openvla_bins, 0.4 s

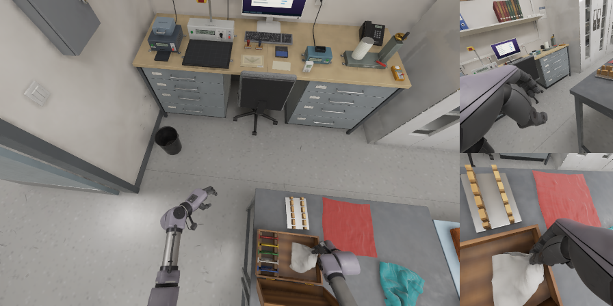R 418 480 873, -42 56 71, 72 -27 64, 0, tips 13 38 126, 21 52 126, 5 52 126, -12 43 56, -28 40 51. L -89 228 871, 46 27 84, -39 92 -8, 43, tips 15 -18 124, 23 -76 125, 5 -76 125, -11 -40 66, -27 -37 59. Base. Camera 1867, 0 -41 -91

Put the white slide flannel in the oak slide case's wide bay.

124 123 138 124 129 118 2 128 128 128 128 128 128 128 128 128 128 128 128 128 128 128 128 128 128 128 128 128 114 128 128 128 128 128 128 128 128 128 128 128 128 128 128 128 128 128 128
